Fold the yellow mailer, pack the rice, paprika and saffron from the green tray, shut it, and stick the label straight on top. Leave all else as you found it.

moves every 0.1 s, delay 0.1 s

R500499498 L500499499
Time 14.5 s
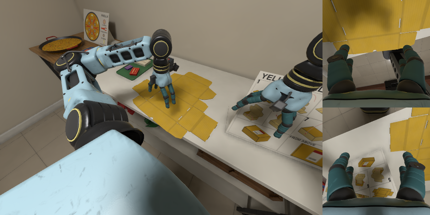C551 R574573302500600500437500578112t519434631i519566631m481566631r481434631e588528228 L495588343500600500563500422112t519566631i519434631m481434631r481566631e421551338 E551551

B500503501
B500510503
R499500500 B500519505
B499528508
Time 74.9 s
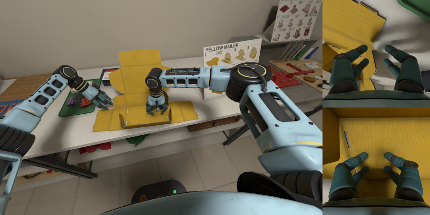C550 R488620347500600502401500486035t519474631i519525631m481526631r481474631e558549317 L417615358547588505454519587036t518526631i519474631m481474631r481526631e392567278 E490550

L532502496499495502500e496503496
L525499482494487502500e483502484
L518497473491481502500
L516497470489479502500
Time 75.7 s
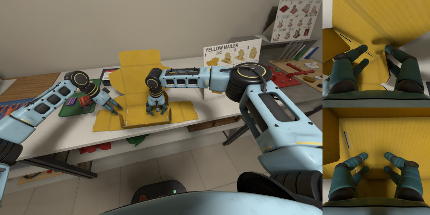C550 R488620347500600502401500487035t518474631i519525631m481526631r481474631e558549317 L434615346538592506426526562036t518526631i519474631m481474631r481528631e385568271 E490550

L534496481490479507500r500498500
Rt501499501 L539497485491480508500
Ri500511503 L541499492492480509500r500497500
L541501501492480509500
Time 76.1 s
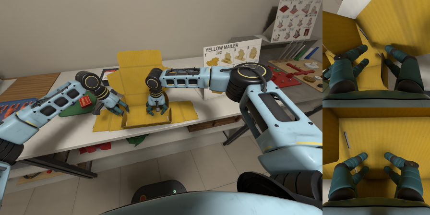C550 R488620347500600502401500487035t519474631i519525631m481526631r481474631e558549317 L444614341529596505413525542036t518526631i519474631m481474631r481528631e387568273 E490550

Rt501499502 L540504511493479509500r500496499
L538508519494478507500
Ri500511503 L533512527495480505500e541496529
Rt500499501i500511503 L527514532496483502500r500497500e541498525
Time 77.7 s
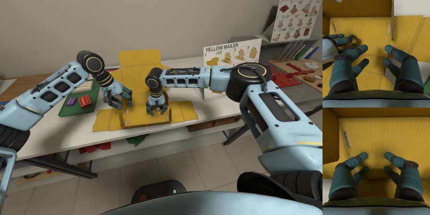C550 R488620347500600502401500486035t519474631i519526631m481526631r481474631e558549317 L450597341525597504404525487036t518526631i519474631m481474631r481525631e392562280 E490550

hold
hold
Ri500512502
Rt500497501 L499500501t500495500i500505500m500505500r500495500
L495502506499500506500t500497499i500505499m500504499r500495499
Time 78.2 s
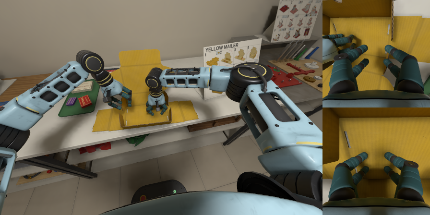C550 R488620347499600502401500486035t519474631i519526631m481526631r481474631e557549317 L450597341525597503404525487036t518526631i519474631m481474631r481526631e392562280 E490550

L489504511498500513500t500496500i500504500m500504500r500496500
L486505514497499518500t500497499i500504499m500504499r500496499
L485506515497499519500t500501500i500499500m500499500r500501500
L488510512498499515500t500497499i500505499m500504499r500495499
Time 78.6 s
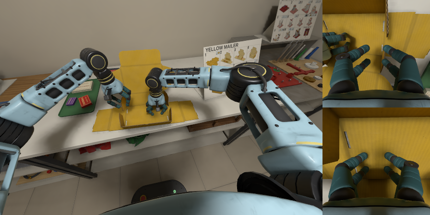C550 R488620347500600502401500486035t519474631i519526631m481526631r481474631e557549317 L447598343514599501402514487027t518522631i519479631m481479631r481521631e395560283 E490550

L492516508499500510500t500501500i500500501m500499500r500500501e508497505
Ri500512503 L496522503500500505500t500497499i500505499m500505499r500495499
L498525501t500494499i500509498m500509498r500491498
L499526501t500500501i500498500m500499501r500502500
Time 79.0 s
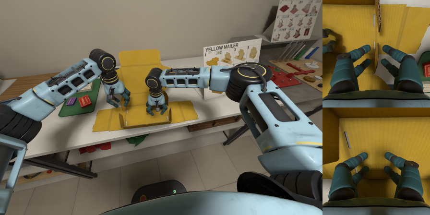C550 R488620347500600502401500487035t519474631i519526631m481526631r481474631e557549317 L443604346500600500401500486022t518520630i519481630m481481630r481518630e399559285 E490550

Ri500513503 L499525501i500496501r500504501
L500518500
L500510500
Lt500501500
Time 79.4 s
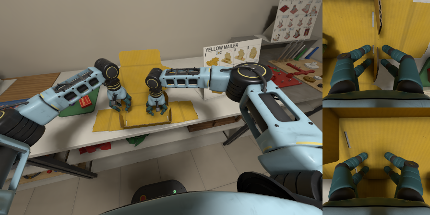C550 R488620347500600502401500487035t519474631i519526631m481526631r481474631e557549317 L443611346500600500401500486024t518520631i519480631m481480631r481520631e399562285 E490550

Lt500495500i500504500m500505500r500496500
Lm500505500
Lt500495500i500505500r500495500
Rt501497502 Lt500495500i500505500m500505500r500496500
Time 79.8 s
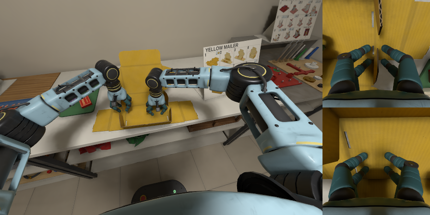C550 R488620347499600502401500487035t519474631i519526631m481526631r481474631e557549317 L443611347500600500401500486019t518517631i519482631m481482631r481518631e399562285 E490550

Lt500495500i500504500m500505500r500496500
Ri500514503 Lt500495500i500505500r500496500
Lt500495500i500504500m500505500r500496500
Lt500495500i500504500m500505500r500496500
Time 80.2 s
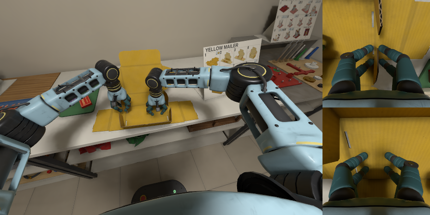C550 R488620347500600502401500486035t519475631i519526631m481526631r481474631e557549317 L443611347500600500401500486007t518511631i519487631m481488631r481513631e399562285 E490550

Rt500496501 Lt500495500i500505500m500505500r500496500
Lt500495500m500505500r500498500
Ri500513502 Lt500500499i500505500m500500499r500501500
Lt500499499i500501500m500502499r500499500
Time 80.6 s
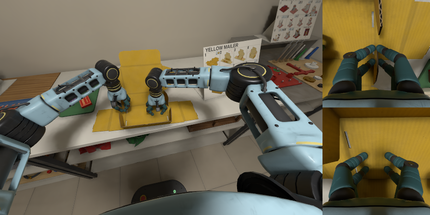C550 R488620347500600502401500486035t519474631i519526631m481526631r481474631e557549317 L443611347500600500401500486000t519507631i519491631m481491632r481510631e399562285 E490550

Ri500514502 Lt500496498i500505498m500507497r500494498
Rt500496501 Lt500492497i500509495m500512495r500489496
Lt500490496i500512494m500514494r500488494
Lt500494497i500507496m500509496r500493496
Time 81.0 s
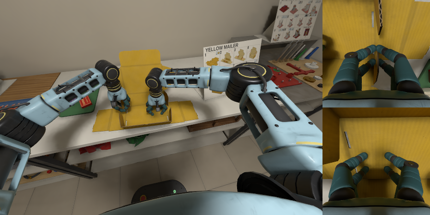C550 R488620347500600502401500487035t519474631i519526631m481526631r481474631e557549317 L443611347500600500401500486000t519506631i519494630m481493631r481508630e399562285 E490550

Lt500494498r500493497
hold
Rt501495501
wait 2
Lt500494497i500509496m500510495r500491496
Lt500493497i500510496m500511495r500490496
Rt500496502i500515502 Lt500492496i500512495m500513494r500489495
L500501500t500494497i500510496m500511495r500491496
L501503497t500495498i500508497m500509496r500493497
R501511499 L501505493
R501498498 L501508491
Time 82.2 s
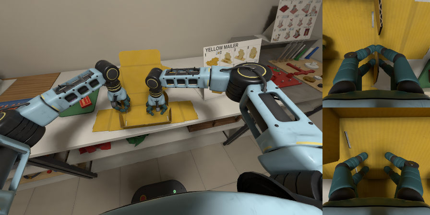C550 R488620347500600502401500486035t519475631i519526631m481526631r481474631e557549317 L443612346500600500401500486000t519505631i519493631m481493631r481508630e398563284 E490550

R502482498502500500500 L501510491t500496498i500506497m500507497r500495497
R502465498t500495501i500513502 L501510491t500495498i500507497m500508497r500493497
R504453498501499501500t500501499i500498500 L501510491t500495497i500509496m500509496r500492496
R511448497499499500500t500503499i500489499e512477496 L501507493t500494497i500510496m500510496r500490496
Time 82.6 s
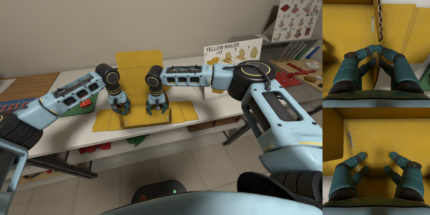C550 R489615346500600503401500486052t519470633i519538633m481526631r481474631e559546316 L443614343500600500401500486000t519505631i519493631m481493630r481508630e397564282 E490550

R521450498497500500500i500488498e517478495 Lt500493497i500511495m500511495r500489496
R536463501496500499500t500502499i500491498e528483492 L501502498t500493496i500512494m500512494r500488495
R547479504 Lt500495498i500508497m500508497r500492497
R539492503 Lt500499500i500503499m500504499r500497499
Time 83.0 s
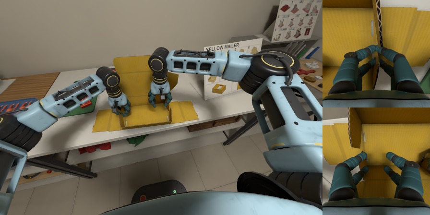C550 R495599346500600502401500486039t519473632i519528632m481526631r481474631e566539314 L444616341500600500401500486000t519504630i519493631m481494630r481508630e396565281 E490550

R523497502 Lt500499500i500502499
Lt500495497i500507496m500508496r500492496
Lt500497498i500504498m500505498r500495498
hold
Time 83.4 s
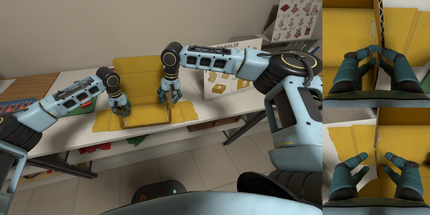C550 R505597347500600500401500486036t519474631i519526631m481526631r481474631e573539312 L444616341500600500401500486000t519505630i519493630m481493631r481509630e396565281 E490550

Lt500497499i500505498
hold
R501500499
R501500498
hold
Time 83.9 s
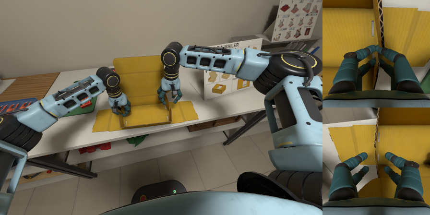C550 R505597347500600500401500486036t519474631i519526631m481526631r481474631e573539312 L444616341500600500401500486000t519505631i519493630m481493631r481509631e396565281 E490550

R501500499
R501500499
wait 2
R501510496
R503520493t500505500i500495500m500495500r500505500
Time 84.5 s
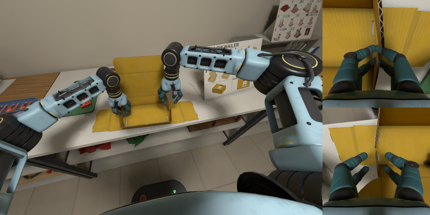C550 R505597347500600500401500486036t519474631i519526631m481526631r481474631e573539312 L444616341500600500401500486000t519505631i519493630m481493631r481509631e396565281 E490550

R503527493
R502527495
R501526497t500502499i500496499m500496499r500505499
R500524498t500504500i500496500m500496500r500505500
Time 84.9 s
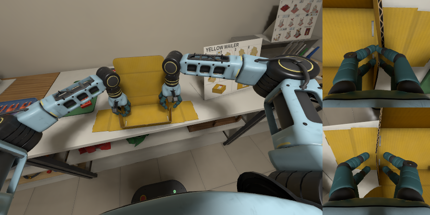C550 R506606345500600500401500486027t519478631i519522631m481522631r481479631e574543312 L444616341500600500401500486000t519505631i519493630m481493631r481509631e396565281 E490550

R500517499t500504500i500496500m500496500r500505500
R499509499i500497501m500496501r500504501 Lt500496498i500506497m500506497r500494497
R499503499t500504500i500496500m500496500r500505500 Lt500495498i500507497m500508497r500492497
R498500499t500504500i500496500m500496500r500505500 Lt500494497i500509496m500509496r500491496
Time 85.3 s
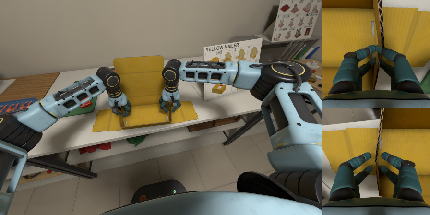C550 R506611345500600500401500486020t519482631i519518631m481518631r481483631e574545313 L444616341500600500401500486000t519505630i519493630m481493631r481509631e396565281 E490550

R498500499t500504500i500495500m500495500r500506500 Lt500497499i500504498m500505498r500495498
R498500499t500504500i500495500m500495500r500505500
R498500499t500504500i500496500m500495500r500505500
R498500499t500504500i500495500m500495500r500505500 Li500505498
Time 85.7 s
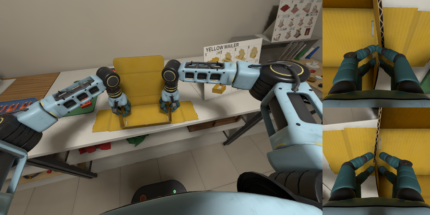C550 R505612345500600500401500486009t519487631i519513631m481513631r481490631e574545313 L444616341500600500401500486000t519505631i519492630m481493631r481509630e396565281 E490550

R498499499t500504500i500495500m500495500r500505500
R498499498t500504500m500495500r500505500 Lr500495498
Rt500504500i500495500m500499500r500501499 Lt500503500i500499499m500499499r500500499
R499500499t500501500i500499500m500498499r500503499 Lt500513501i500489501m500489501r500510501
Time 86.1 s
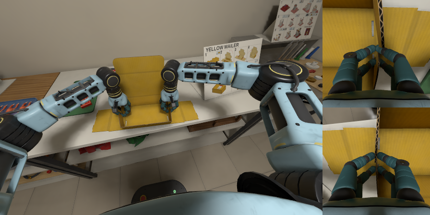C550 R504611345500600500401500486001t519491631i519509631m481509632r481493632e573545313 L444616341500600500401500486000t519505631i519492630m481493631r481509630e396565281 E490550

Rt500503498i500494497m500492496r500508496 Lt500518501i500483501m500482501r500516501
Rt500506497i500489494m500487494r500514494 Lt500518500i500484501m500482501r500516501
Rt500508496i500487493m500486493r500515492 Li500489500m500488500
Rt500507497i500488494m500487494r500514493
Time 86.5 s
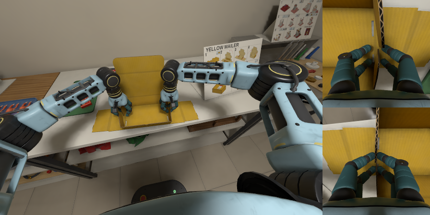C550 R504612345500600500401500486000t519492631i519507630m481508631r481494631e573545313 L444616341500600500401500486029t519523631i519477631m481477632r481523631e396565281 E490550

Ri500489495
hold
hold
R500500499 L500497499
R500503499 L500483499
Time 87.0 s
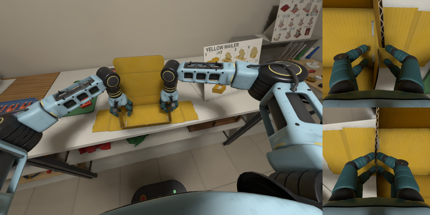C550 R504612345500600500401500486000t519492630i519507630m481508631r481494631e573545313 L444616341500600500401500486036t519526631i519474631m481474631r481526631e396565281 E490550

R500507499 L500468499
R500511500 L500456499
R500514500e497503501 L498454499500500499500
R501517500 L490465497501500493500e488488493
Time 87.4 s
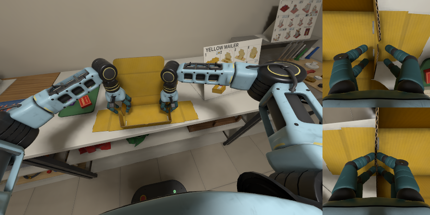C550 R504613346500600500401500486000t518493630i519507630m481508631r481494631e573546314 L443604342500600500401500486036t519526631i519474631m481474631r481526631e396560283 E490550

R501520500 L479479495502500486500e475497480
R501520500 L470489492502500481500e467503470
R500519498 L467493490503500478500
R501519498 L466493490503500478500
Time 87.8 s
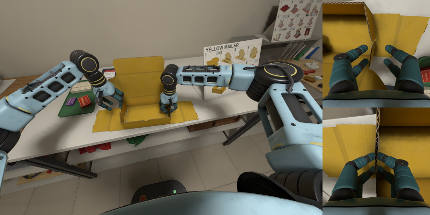C550 R504617346500600501401500486000t518492630i519507630m481508631r481494631e572546314 L437598340516599502402516486036t519526631i519474631m481474631r481526631e389559277 E490550

R501518497 L466494490503500477500
R501515498 L466495490503500477500
L465498491503500477500
L463505493503500478500
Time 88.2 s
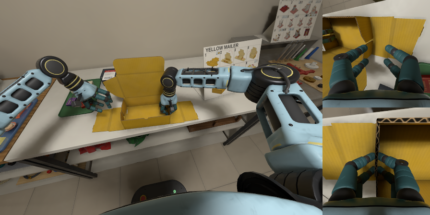C550 R504619347500600501401500486000t518492630i519506630m481508630r481494630e572548315 L425596336545589506412546488036t519527631i519474631m481474631r481527631e377563262 E490550

L460513494503500478500
L459518494503500478500
L460520495503500478500
L465522495503500479500
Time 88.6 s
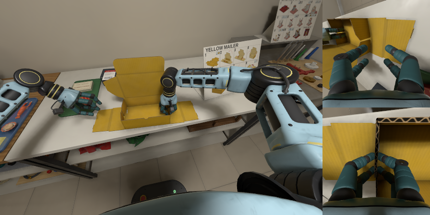C550 R504620347500600501401500486000t518492630i519506630m481508630r481494631e572548315 L411601335567574509427568490036t519527631i519474631m481474631r481527631e374567254 E490550

L472525496503500481500
L481527497503500484500
L488527498502500487500
L494519499501500491500
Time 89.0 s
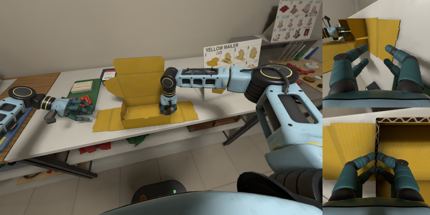C550 R504620347500600501401500486000t518492630i519506630m481508630r481494631e572548315 L403609333581558511443582492036t519527631i519474631m481474631r481527631e376572253 E490550

L498510500
hold
hold
hold
